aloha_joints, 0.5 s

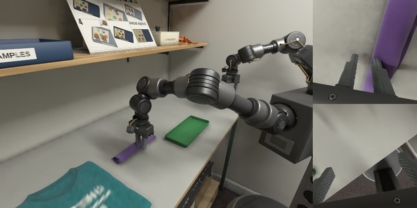R joints 146 -15 -122 83 -43 58 -161, 448 86 156, 0 0 -100, 0 -100 0, 110. L joints -7 120 -19 78 -69 35 17, 318 741 33, 0 0 -100, 90 44 0, 25. Torso joints 555. Camera -307 971 527, 83 -40 -39, -43 -90 1
[-0.125, 2.093, -0.340, 1.362, -1.207, 0.604, 0.305, 0.23, 2.550, -0.268, -2.132, 1.454, -0.744, 1.019, -2.817, 1.00, 0.555]

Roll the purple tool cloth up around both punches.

[-0.519, 2.157, -0.187, 1.069, -1.104, 0.806, 0.263, 0.23, 2.550, -0.272, -2.134, 1.448, -0.744, 1.023, -2.818, 1.00, 0.554]
